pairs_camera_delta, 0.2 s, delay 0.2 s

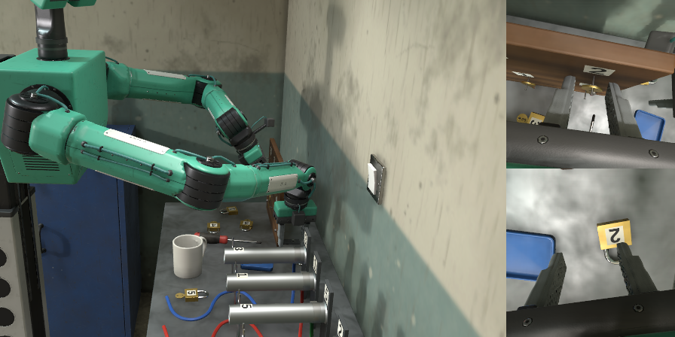R 109 206 1557, -6 90 42, 98 -3 21, 54. L 56 29 1632, 56 75 34, 10 35 -93, 33. Base. Camera 1622, 4 -94 -35

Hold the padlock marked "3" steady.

R: position x=-11 y=-4 z=+1 rotation rx=+0.7 ry=+0.5 rz=+0.3 | L: position x=-12 y=-3 z=-2 rotation rx=+0.0 ry=+0.0 rz=-0.1 | base forward=+0 left=+0 turn_left=+0.0
